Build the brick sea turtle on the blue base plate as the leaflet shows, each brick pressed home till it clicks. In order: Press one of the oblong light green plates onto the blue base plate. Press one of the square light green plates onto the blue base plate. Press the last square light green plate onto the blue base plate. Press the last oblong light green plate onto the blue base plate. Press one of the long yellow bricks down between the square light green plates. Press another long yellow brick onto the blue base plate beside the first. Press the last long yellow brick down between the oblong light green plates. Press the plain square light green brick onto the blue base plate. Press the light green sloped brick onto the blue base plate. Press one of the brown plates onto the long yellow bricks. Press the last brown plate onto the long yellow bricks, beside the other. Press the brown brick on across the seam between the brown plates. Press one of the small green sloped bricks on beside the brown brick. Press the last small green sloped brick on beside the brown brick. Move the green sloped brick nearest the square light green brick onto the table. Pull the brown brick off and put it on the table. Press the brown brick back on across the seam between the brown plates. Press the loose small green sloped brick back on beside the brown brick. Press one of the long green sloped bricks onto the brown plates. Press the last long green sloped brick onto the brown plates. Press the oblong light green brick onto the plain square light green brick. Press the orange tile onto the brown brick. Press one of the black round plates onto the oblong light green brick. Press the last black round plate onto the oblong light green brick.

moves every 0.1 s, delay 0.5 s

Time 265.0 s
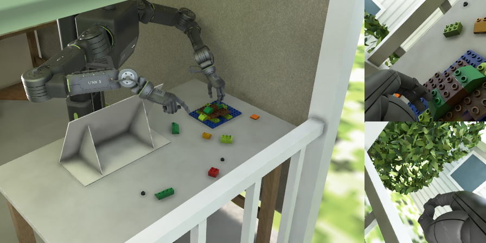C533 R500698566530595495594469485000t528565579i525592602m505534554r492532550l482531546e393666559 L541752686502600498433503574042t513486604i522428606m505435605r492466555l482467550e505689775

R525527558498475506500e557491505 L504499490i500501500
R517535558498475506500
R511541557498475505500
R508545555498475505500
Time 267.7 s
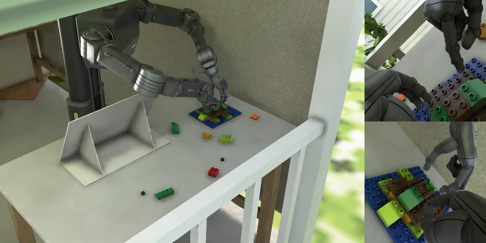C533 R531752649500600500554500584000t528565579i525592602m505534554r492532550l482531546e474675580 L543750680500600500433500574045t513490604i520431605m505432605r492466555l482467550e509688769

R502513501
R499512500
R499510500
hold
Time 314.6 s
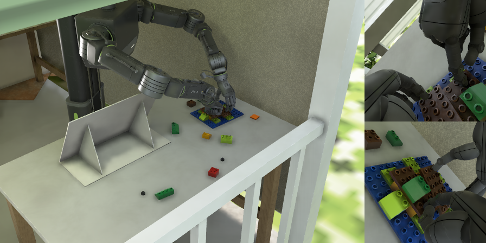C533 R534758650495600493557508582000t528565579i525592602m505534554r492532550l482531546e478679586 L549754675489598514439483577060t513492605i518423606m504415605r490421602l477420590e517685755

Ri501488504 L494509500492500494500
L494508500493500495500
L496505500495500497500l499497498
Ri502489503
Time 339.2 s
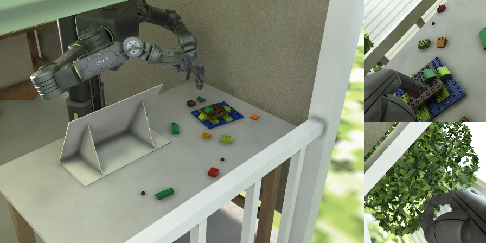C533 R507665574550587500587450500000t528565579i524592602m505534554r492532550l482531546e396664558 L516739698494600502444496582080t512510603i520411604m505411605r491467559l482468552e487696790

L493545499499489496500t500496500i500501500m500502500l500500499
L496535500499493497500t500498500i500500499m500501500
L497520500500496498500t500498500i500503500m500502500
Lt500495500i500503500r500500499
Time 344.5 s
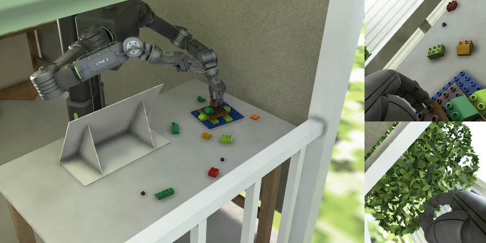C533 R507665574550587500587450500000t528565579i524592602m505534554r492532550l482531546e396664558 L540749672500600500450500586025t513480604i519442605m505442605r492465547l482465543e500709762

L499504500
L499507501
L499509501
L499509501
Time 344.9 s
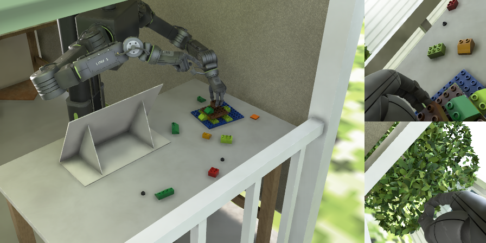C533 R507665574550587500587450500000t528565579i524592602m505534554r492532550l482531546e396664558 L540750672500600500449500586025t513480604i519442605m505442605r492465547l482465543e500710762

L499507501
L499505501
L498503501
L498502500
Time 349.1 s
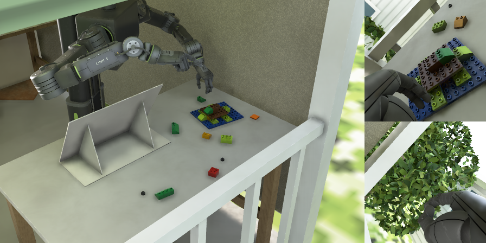C533 R507665574550587500587450500000t528565579i524592602m505534554r492532550l482531546e396664558 L527752706501600500434501575045t512490604i520432605m506432605r491466555l482467549e482697792

hold
L500510500500503500500
L501520499500505499500
L501522500
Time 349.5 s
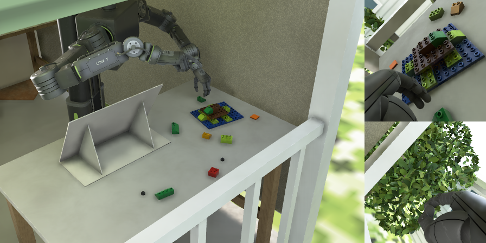C533 R507665574550587500587450500000t528565579i524592602m505534554r492532550l482531546e396664558 L526757708500600500432500574045t512490604i520432605m506432605r491466555l482467549e480698793

L500516500
L499509501
hold
hold
hold
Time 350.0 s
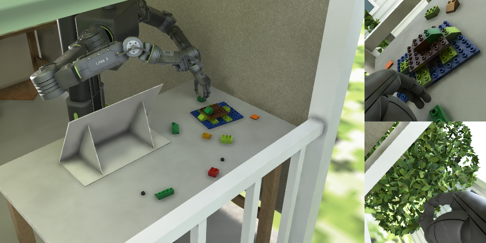C533 R507665574550587500587450500000t528565579i524592602m505534554r492532550l482531546e396664558 L526762708500600500435500576045t512490604i520432605m506432605r491466555l482467549e480700791

L500499500t501497500i500503500m500502500l501501501
Lt501494500i500505500m500505500
hold
Lt500496500i500505500m500504500
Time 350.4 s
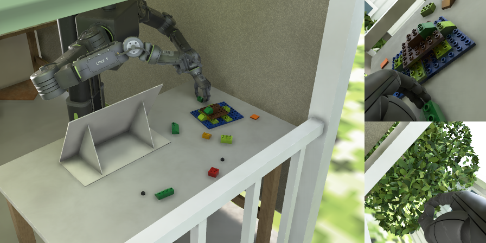C533 R507665574550587500587450500000t528565579i524592602m505534554r492532550l482531546e396664558 L526765708501600500436500577045t512490604i520432605m506432605r491466555l482467549e480701791

Lt500496500i500505500m500504500
Li500505500m500504500
Lt500497500i500505500m500504500
Lt500499500i500505500m500504500
Lt500501500i501500500m500504500
Lt500494499i500503499m500502499l500500499
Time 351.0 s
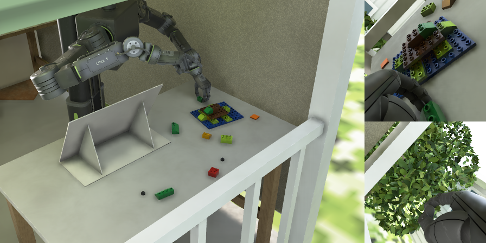C533 R507665574550587500587450500000t528565579i524592602m505534554r492532550l482531546e396664558 L526765708501600500436500577034t513484604i520438605m506437605r491466556l482467550e480701791

Lt501481496i499508498m499506498r500500498l500500498
Lt503471491i498513496m499510496
Lt503471489i498515495m499512495r500500497l501500498
Lt503471490i498516495m500514495l501500498
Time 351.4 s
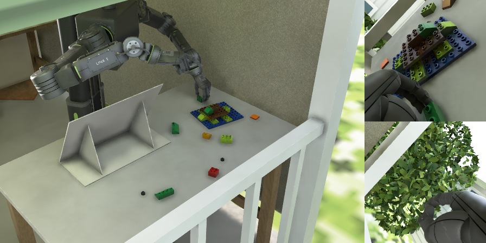C533 R507665574550587500587450500000t528565579i524592602m505534554r492532550l482531546e396664558 L526765708501600500436500577029t513484604i520442606m506442605r491466556l482468550e480701791

Li498517495r500500498
Lr500500498l500500498
Lt503471489r500500498l500500498
hold
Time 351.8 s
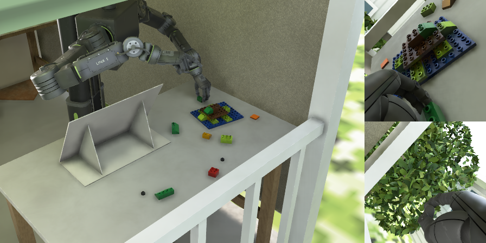C533 R507665574550587500587450500000t528565579i524592602m505534554r492532550l482531546e396664558 L526765708501600500436500577026t513481604i520442605m505442605r491466554l482467549e480701791

L499497501r500500498l500499498
L499483501500501500500
L501467498
L508454488500503500500r500499498l500499499
L515451475500505500500
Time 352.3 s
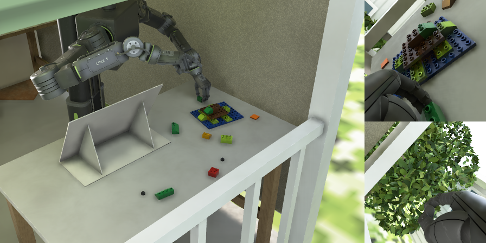C533 R507665574550587500587450500000t528565579i524592602m505534554r492532550l482531546e396664558 L526765708501600500436500577025t513481604i520443605m506442605r492467551l482467545e480701791

L526463459500506500500
L533479447500507500500e540519453
L538494441500507500500
L537502441499507500500
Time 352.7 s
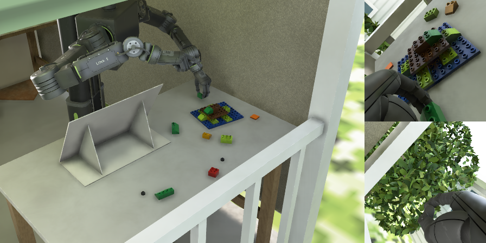C533 R507665574550587500587450500000t528565579i524592602m505534554r492532550l482531546e396664558 L527755706501600500437500577025t513481604i520443605m506442605r492466549l482466544e482698792

L528509453499505500500
L518513469
L509511484500501499500
L504508494
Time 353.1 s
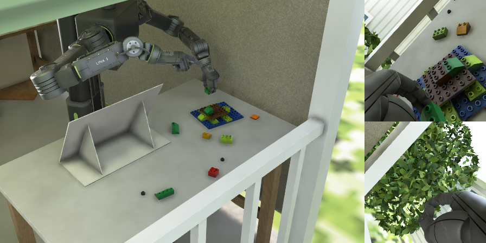C533 R507665574550587500587450500000t528565579i524592602m505534554r492532550l482531546e396664558 L538746690500600500443500582025t513481604i520443605m506442605r492466548l482466543e495703778

hold
hold
L500500501
hold
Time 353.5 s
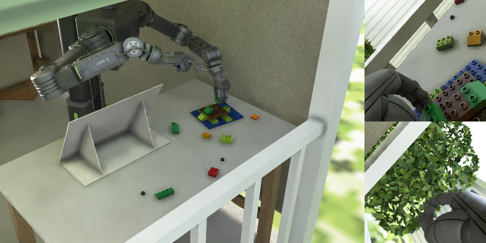C533 R507665574550587500587450500000t528565579i524592602m505534554r492532550l482531546e396664558 L546749677499600500447500585025t513481604i520443605m506442605r492466548l482466543e501706765

hold
L498499501499500500500
L498500500498500500500
L498503501
L498506501
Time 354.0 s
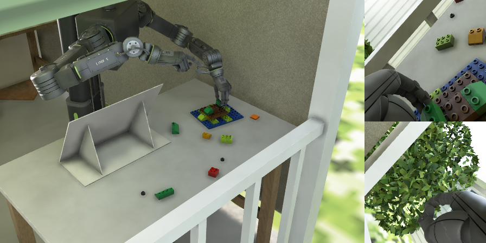C533 R507665574550587500587450500000t528565579i524592602m505534554r492532550l482531546e396664558 L547751676500600500447500585025t513481604i520443605m506442605r492466548l482466543e502708763

L499508501
L499509501
L499507501
L499506501
L498503500
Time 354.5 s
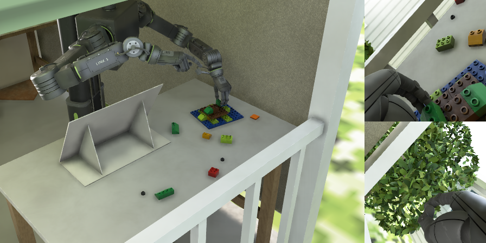C533 R507665574550587500587450500000t528565579i524592602m505534554r492532550l482531546e396664558 L546751675500600499447501585025t513481604i520443605m506442605r492466548l482466543e501708763

L498502500
L498501500
L498501500
L498501501
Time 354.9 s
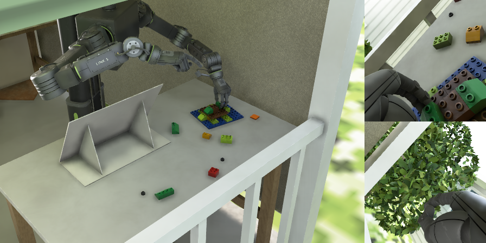C533 R507665574550587500587450500000t528565579i524592602m505534554r492532550l482531546e396664558 L546754675500600499447501585025t513481604i520443605m506442605r492466548l482466543e500709763

L498501501
L499501501
L500501499
L500501500
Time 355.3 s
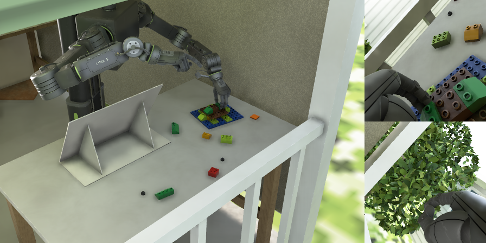C533 R507665574550587500587450500000t528565579i524592602m505534554r492532550l482531546e396664558 L546755675500600499447501585025t513481604i520443605m506442605r492466548l482466543e500709763

L499502500
L499504501
L499506501
L499508501
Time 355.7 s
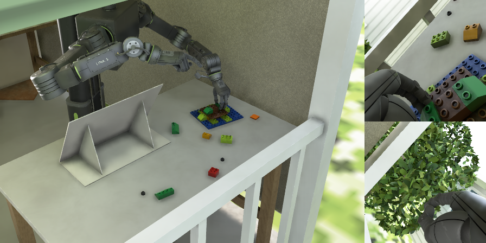C533 R507665574550587500587450500000t528565579i524592602m505534554r492532550l482531546e396664558 L546756675500600499447501585025t513481604i520443605m506442605r492466548l482466543e500710762

L499510501
hold
Lt504471489i499515495r500499499l500499499
hold
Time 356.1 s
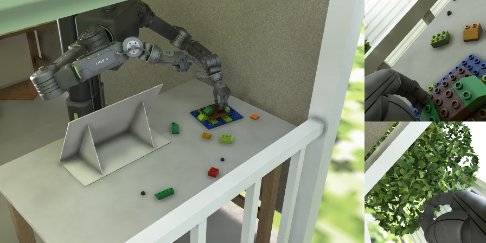C533 R507665574550587500587450500000t528565579i524592602m505534554r492532550l482531546e396664558 L546756675500600499447501585025t513481604i520443605m506442605r492466548l482466543e500710762

hold
L499503501t502485496i499508498m499507498
L499499501t499500500i499500500m500500501r500501501l500501501
L499498501t500501500i499499500m500499500
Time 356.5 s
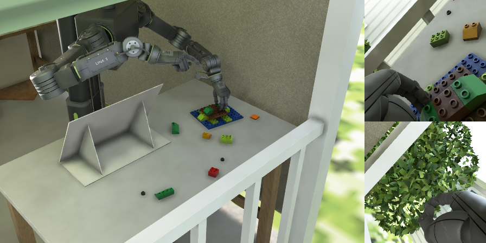C533 R506665574550586500586450500000t528565579i524592602m505534554r492532550l482531546e396664558 L546757675500600498447502585025t512481604i520443605m506442605r492465548l482465543e500710762

L499498501499500499500t500501500i499498500m500498500
Lt500501500i500498500m500498500
L499498501t500502500i500497500m500497500
L499497501t500504500i500495500m500495500r500500502l501501502
L499495501t500502500i500496500m500497500r500499504l501501503
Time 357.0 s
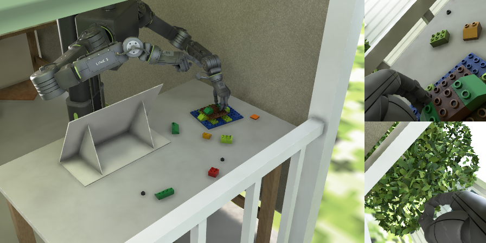C533 R507665574550587500587450500000t528565579i524592602m505534554r492532550l482531546e396664558 L546757675500600499447501585029t512483604i520442605m506441605r492466548l481465543e500710762

L499486501501501500500m499498500r500500504
L499478503
L497480513t500499500r500500502l500501504
L494488523500501500500r500500502
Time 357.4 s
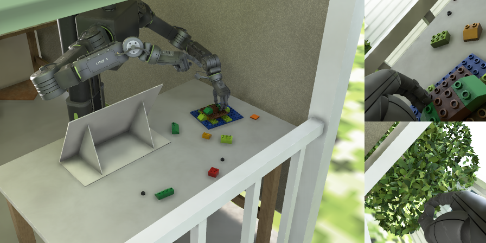C533 R507665574550587500587450500000t528565579i524592602m505534554r492532550l482531546e396664558 L546756675501600498447502585033t513485604i520439605m506439605r492466548l481466543e500710762

L494497522501502501500
L496502513r500500502
L499506505
L500508501
